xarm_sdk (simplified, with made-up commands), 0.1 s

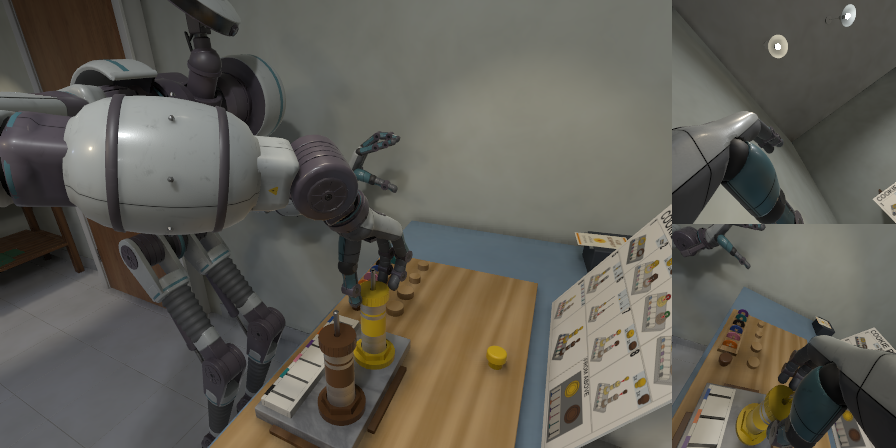R 645 -193 185, 0 -1 -100, 32 95 -1, 58, tips 22 19 153, 34 97 155, 9 97 155. L 477 312 249, 100 -1 -2, -2 9 -100, 119, tips 21 14 152, 30 -130 154, 6 -130 154. Base. Camera 876 -690 543, -47 79 -40, 87 49 -5
right.set_servo_cartesian([644.9, -192.9, 185.5, -179.6, 0.2, 161.1])
right.set_gripper_position(417)
right.move_thumb(21.6, 18.5, 153.3)
right.move_index(33.7, 97.4, 154.5)
right.move_middle(9.1, 97.3, 154.7)
left.set_servo_cartesian([477.0, 312.3, 249.0, -91.0, 5.0, -90.5])
left.set_gripper_position(850)
left.move_thumb(21.4, 13.6, 151.9)
left.move_index(29.9, -129.7, 153.6)
left.move_middle(5.8, -130.2, 154.5)
base.move(0.0, 0.0, 0.0)

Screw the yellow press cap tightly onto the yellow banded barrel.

right.set_servo_cartesian([644.2, -192.0, 185.5, -179.6, -0.5, 180.1])
right.set_gripper_position(415)
right.move_thumb(21.8, 18.3, 153.3)
right.move_index(34.1, 98.0, 154.5)
right.move_middle(9.1, 97.8, 154.9)
left.set_servo_cartesian([477.0, 313.0, 248.9, -90.9, 5.0, -90.5])
left.move_thumb(21.4, 13.5, 151.9)
left.move_index(29.9, -129.6, 153.6)
left.move_middle(5.8, -130.1, 154.5)
base.move(0.0, 0.1, 0.0)
